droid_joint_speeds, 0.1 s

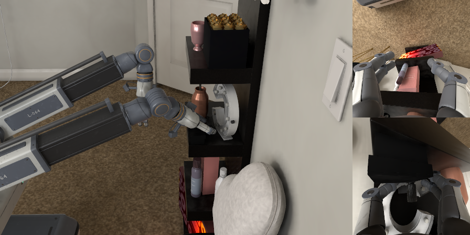R joints -17 107 228 16 -57 -107, 804 116 324, 65 44 -62, -54 84 4, 41, tips 0 -30 146, 12 28 146, -12 28 147. L joints 13 113 180 9 -114 -111, 592 256 279, 0 -15 -99, 21 97 -15, 69, tips 0 44 145, 12 -43 146, -12 -42 147. Torso joints 186. Camera 677 -922 967, 2 86 -50, 100 -2 0

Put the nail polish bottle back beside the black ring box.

[0.06, 0.18, -0.078, 0.02, -0.19, 0.00, 0.68, 0.000, 0.000, 0.000, 0.000, 0.000, 0.000, 0.000, 0.000, 0.000, 0.00, 0.00, 0.000, 0.00, 0.00, 0.00, 0.45, 0.000, 0.000, 0.000, 0.000, 0.000, 0.000, 0.000, 0.000, 0.000, 0.000]
